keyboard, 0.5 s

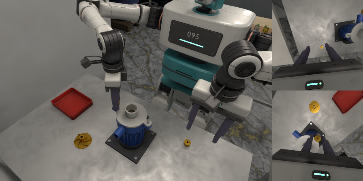R -67 504 455, 0 100 -1, -3 1 100, 39. L 212 449 291, 0 100 0, -83 0 55, 70. Base. Camera 708, 1 69 72, 100 -2 0

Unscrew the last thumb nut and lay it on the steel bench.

R> e3 x39
